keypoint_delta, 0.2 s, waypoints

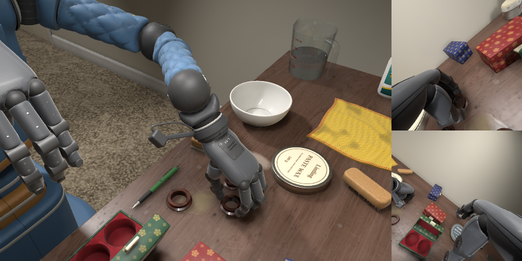R -189 253 285, 0 100 0, 79 0 -61, 96, tips 17 -13 122, 29 106 124, 6 107 125, -18 107 121. L 58 506 397, 1 100 1, -79 0 61, 32, tips 16 -23 123, 26 -71 125, 6 -72 124, -14 -67 121. Camera 539, -1 64 76, 100 2 0

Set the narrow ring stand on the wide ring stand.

R500500500500500500500500500 L470485508511499491488499509t501491499i499506499m500503499r500499500
